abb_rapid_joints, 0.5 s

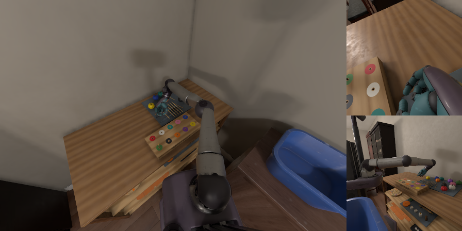R joints 13 87 72 38 -36 101 -38, 570 140 96, -72 -17 -67, 8 94 -33, 1, tips 18 35 106, 18 59 108, 6 43 74, -10 40 66, -21 39 60. Torso joints 638. Base. Head -8 50. Camera 20 143 759, 63 -9 -77, -14 -99 0
MoveAbsJ [12.7,86.6,72.5,38.4,-36.1,101.4,-37.7], vmax, fine, tool0;
g_MoveTo 1.1;
Set_thumb [17.8,35.3,106.2];
Set_index [18.5,59.3,108.2];
Set_middle [6.0,43.5,74.3];
Set_ring [-9.7,40.1,65.9];
Set_little [-21.5,39.2,59.5];
Set_torso [638.0];
Set_base [0.0,0.0,0.0];
Set_head [-8.1,50.2];

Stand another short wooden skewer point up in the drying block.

MoveAbsJ [10.6,89.5,77.8,30.7,-43.1,100.4,-74.9], vmax, fine, tool0;
g_MoveTo 0.9;
Set_thumb [17.8,35.1,105.8];
Set_middle [6.0,43.6,74.5];
Set_ring [-9.5,40.2,65.9];
Set_little [-21.2,39.8,59.3];
Set_base [-0.1,0.0,0.0];
